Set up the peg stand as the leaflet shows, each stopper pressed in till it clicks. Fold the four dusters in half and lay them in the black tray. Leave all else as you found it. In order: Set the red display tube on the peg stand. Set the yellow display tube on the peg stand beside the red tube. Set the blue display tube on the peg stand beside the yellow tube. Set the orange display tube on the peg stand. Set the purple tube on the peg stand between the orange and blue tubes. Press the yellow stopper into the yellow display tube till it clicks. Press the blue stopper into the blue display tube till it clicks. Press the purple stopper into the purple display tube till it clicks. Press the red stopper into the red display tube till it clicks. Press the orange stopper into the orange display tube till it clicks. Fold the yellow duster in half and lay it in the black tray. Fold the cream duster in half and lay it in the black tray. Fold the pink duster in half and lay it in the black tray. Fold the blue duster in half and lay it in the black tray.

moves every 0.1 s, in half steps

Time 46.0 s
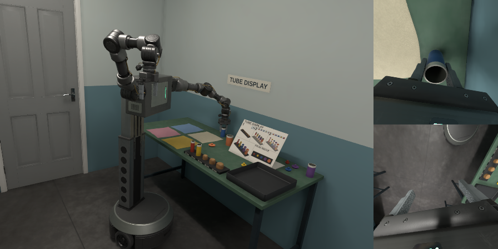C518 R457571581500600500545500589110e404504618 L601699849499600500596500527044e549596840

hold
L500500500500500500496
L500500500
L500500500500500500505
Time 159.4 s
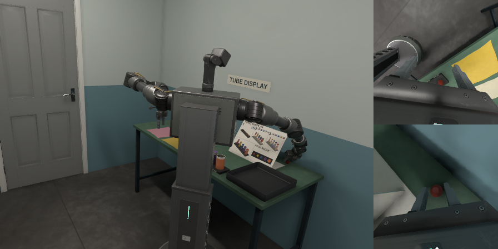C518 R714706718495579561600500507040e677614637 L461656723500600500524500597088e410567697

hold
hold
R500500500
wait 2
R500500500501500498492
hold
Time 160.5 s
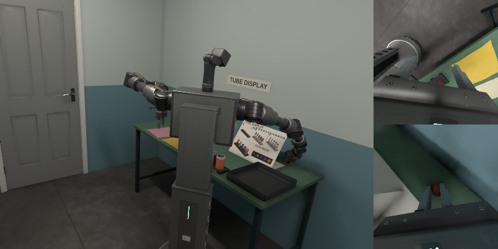C518 R714706718496579561600500507019e677615637 L461656723500600500524500597088e410567697

R500500500500500500492
hold
R500500500500500500493
hold
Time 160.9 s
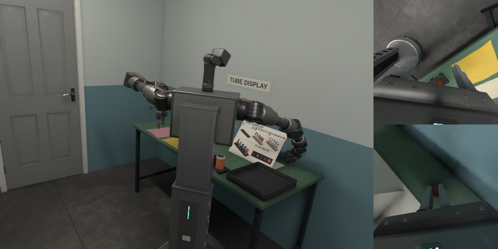C518 R714706718496579561600500507014e677615637 L461656723500600500524500597088e410567697

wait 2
R500488494
R502474486
R504458476
R502448464
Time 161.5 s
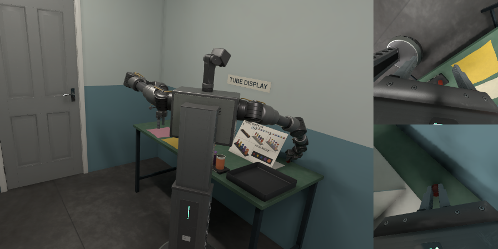C518 R714702716496579561600500507014e681610633 L461656723500600500524500597088e410567697

R497444445
R489446426
R484454411
R481462404
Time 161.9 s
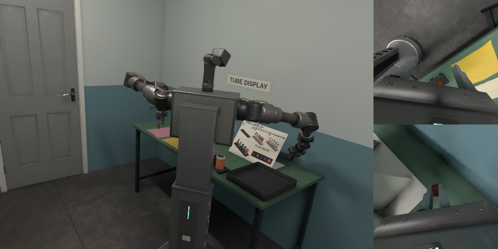C518 R713692703497579562600499507014e690597616 L461656723500600500524500597088e410567697

R479466403
R477466404
R469468412
R457472420497502501500
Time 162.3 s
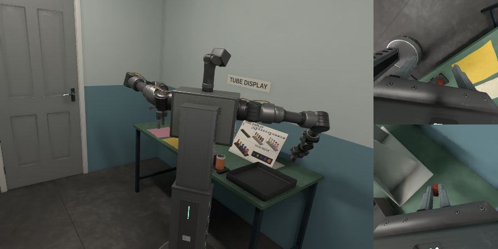C518 R709686686496579561600499507014e693590595 L461656723500600500524500597088e410567697

R441474437493502501500
R424478454489504500500
R409482469487506501500
R401484477487506501500
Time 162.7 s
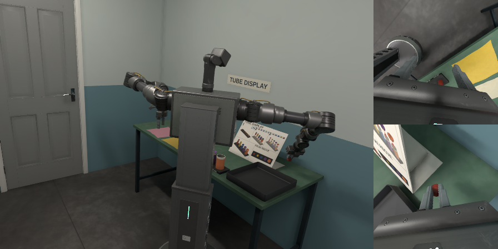C518 R694681674498582557600500504014e692587583 L461656723500600500524500597088e410567697

R400484481487506501500
R398484480485506500500
R399486482485506500500
R401486490487504499500e506492550
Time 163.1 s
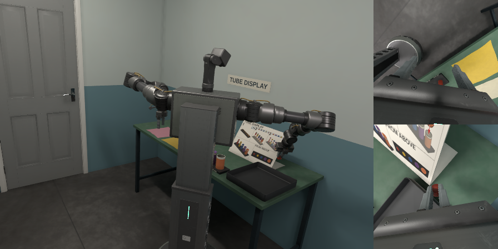C518 R675677670500587549600500499014e693587584 L461656723500600500524500597088e410567697

R402488507489500500500e504494569
R403490525494496500500e505494588
R404496539497492501500e495498602
R407496548500492500500e491498613
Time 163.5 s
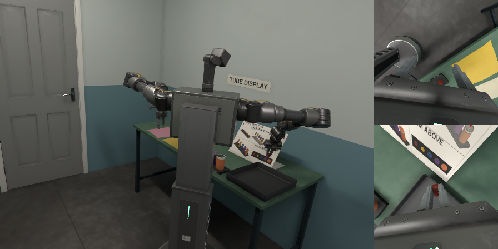C518 R656676674500589545600499501014e693586600 L461656723500600500524500597088e410567697

R407494553499490502500e484496619
R407496553499490502500e476496622
R409496553500490500500e464494624
R406496555500492500500e456492629
